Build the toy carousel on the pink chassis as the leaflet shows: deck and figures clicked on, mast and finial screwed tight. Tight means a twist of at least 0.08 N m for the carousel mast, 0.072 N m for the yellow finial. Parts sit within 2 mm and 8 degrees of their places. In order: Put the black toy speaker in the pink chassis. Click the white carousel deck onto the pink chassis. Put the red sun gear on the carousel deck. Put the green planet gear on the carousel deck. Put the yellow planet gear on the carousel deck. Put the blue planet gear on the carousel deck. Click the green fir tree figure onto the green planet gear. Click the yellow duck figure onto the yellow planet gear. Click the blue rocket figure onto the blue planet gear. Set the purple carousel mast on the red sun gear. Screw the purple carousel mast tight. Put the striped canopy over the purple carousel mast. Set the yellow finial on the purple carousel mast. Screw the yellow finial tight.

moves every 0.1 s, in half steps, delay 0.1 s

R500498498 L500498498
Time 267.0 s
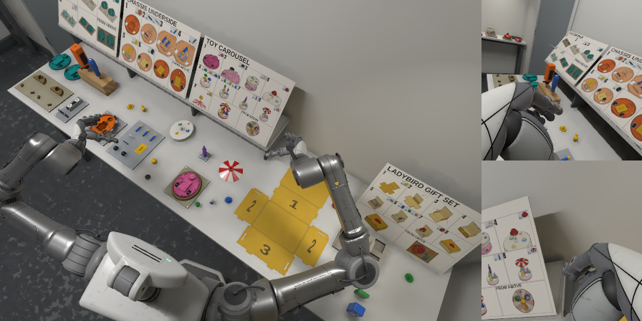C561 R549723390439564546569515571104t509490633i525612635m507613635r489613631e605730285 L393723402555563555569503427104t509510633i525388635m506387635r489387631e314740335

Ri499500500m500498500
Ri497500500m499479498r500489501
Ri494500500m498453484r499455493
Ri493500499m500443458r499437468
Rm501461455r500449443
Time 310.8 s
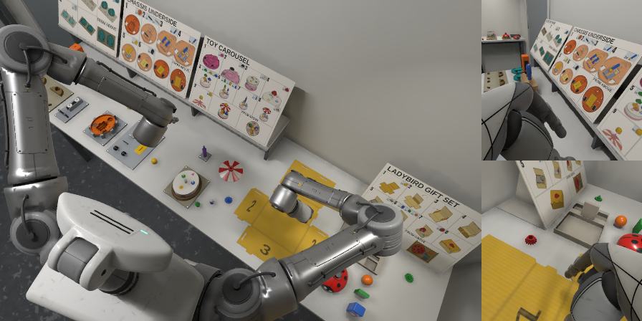C561 R579780349504592540585518450073t509490633i516612634m507547580r489543571e600674299 L452716414543579544572500430016t515472634i516427636m507453580r489456571e390617376

R580464458509544459500e482472534 Le504502502
R565464466510534465500e484482528
R548468474508524471500e487486523 Le504502502
R530476484506516481500e490492517
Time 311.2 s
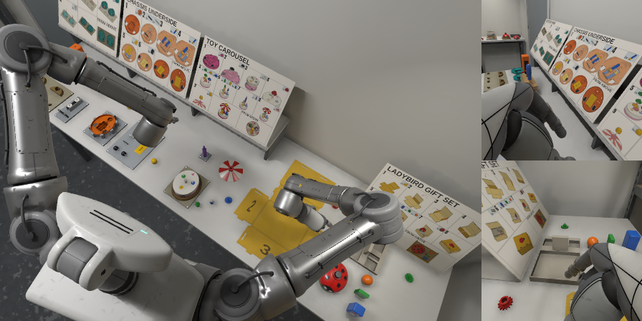C561 R597773340538583541570503428073t509490633i516612634m507547580r489543571e597667304 L452716414543579544572500430016t515472634i516427636m507453580r489456571e390617376

R513488492e493500511
R502496496
hold
hold
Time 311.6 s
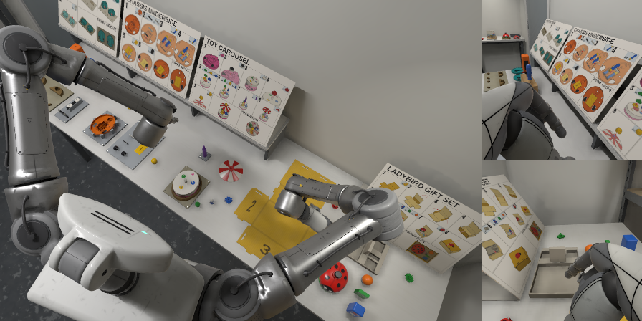C561 R600771339545580540566501425073t509490633i516612634m507547580r489543571e596665306 L452716414543579544572500430016t515472634i516427636m507453580r489456571e390617376

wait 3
R496496500
hold
hold
R498498500
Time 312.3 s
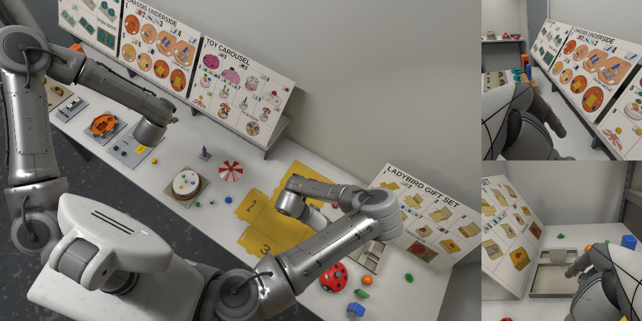C561 R600771339545580540566501425073t509490633i516612634m507547580r489543571e596665306 L452716414543579544572500430016t515472634i516427636m507453580r489456571e390617376

R500500500t500503500i500495501
R516514516t501506500i500491501
R538532535t501509501i500489501
R550544549t502509500i500490500
R554546549t502510500i500490500
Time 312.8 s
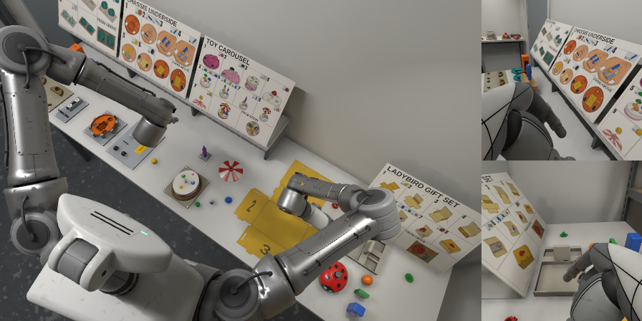C561 R605776344545580540566500425060t510498634i516601635m507547580r489543571e595670308 L452716414543579544572500430016t515472634i516427636m507453580r489456571e390617376

R549546546t502510500i500490500
R543542540t502510500i500490500
R531540528t502511500i500489500
R520536517t502511500i500489500
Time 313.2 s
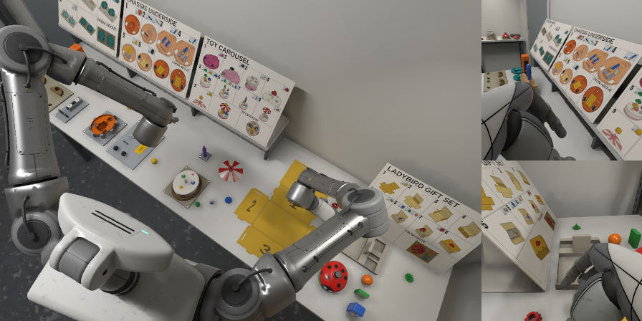C561 R615785354545580540566500425040t512511634i516588635m507547580r489543571e593678311 L452716414543579544572500430016t515472634i516427636m507453580r489456571e390617376

R509524507500500498500t502510500i500489500
Rt501508500i500495500
Rt501507500i500495500
Rt499497500
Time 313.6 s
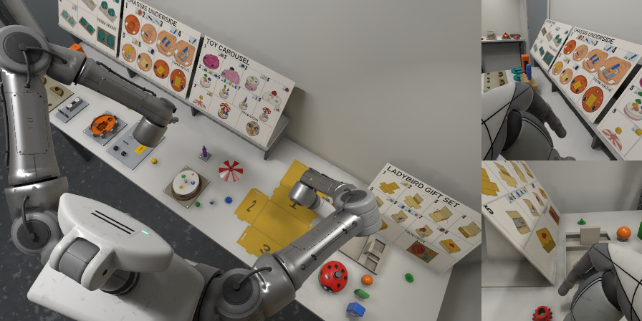C561 R617790356546580540566500425023t514523634i517577635m507547580r489543571e592681312 L452716414543579544572500430016t515472634i516427636m507453580r489456571e390617376

Rt500502500i501491499m500500498r500500498
Rt500501500i500499500m500501500r500501500
Rt501504500r500500501
R502504502t500501500i499501500m500500501r500500501
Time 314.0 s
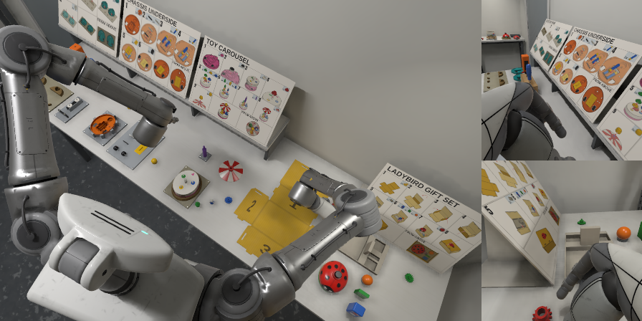C561 R617790355546580540566500425019t514524634i517571635m507547579r489544570e592681312 L452716414543579544572500430016t515472634i516427636m507453580r489456571e390617376

R509514507t500505499i500494499m500500498r500500498
R515520510t500502500i499500500m500499500r500499500
R519522512t500503500i500499500r500499500
R517522512t500500501i500504501r500500501
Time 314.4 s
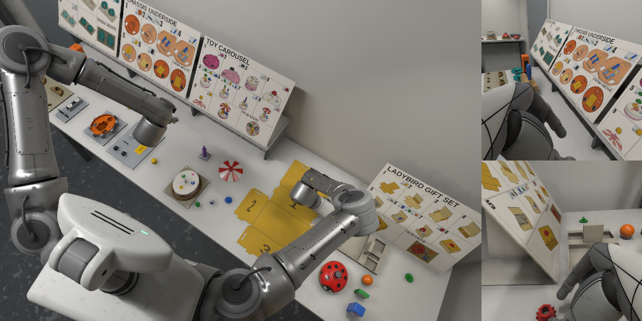C561 R620793357546580540566500425015t515528634i516571635m507547579r489543571e590685313 L452716414543579544572500430016t515472634i516427636m507453580r489456571e390617376

R515518510
R509510505
hold
hold
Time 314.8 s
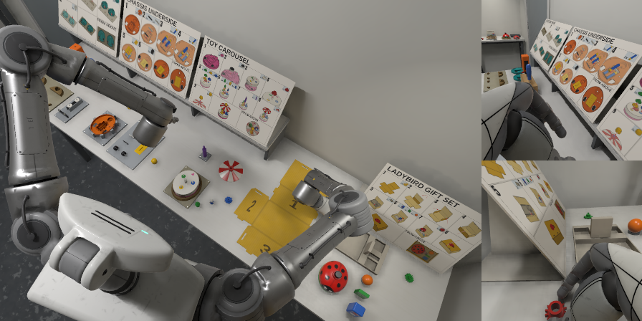C561 R623797359546580539566500424016t515528634i517573636m507547580r489543571e589688314 L452716414543579544572500430016t515472634i516427636m507453580r489456571e390617376

hold
hold
Rt501503500i500496500
Rt501506500i500493500
hold
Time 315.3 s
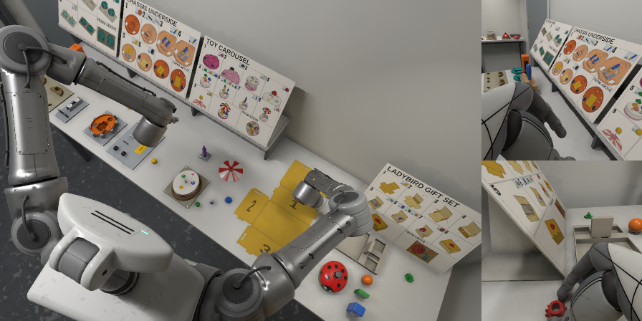C561 R623797359546580540566500425013t515530634i517572636m507546580r489543571e589688314 L452716414543579544572500430016t515472634i516427636m507453580r489456571e390617376

Rt501505500i500493500
Rt501505500i501493500
Rt500501500i500497499
Rt501506498i501493497m500501499r500500499
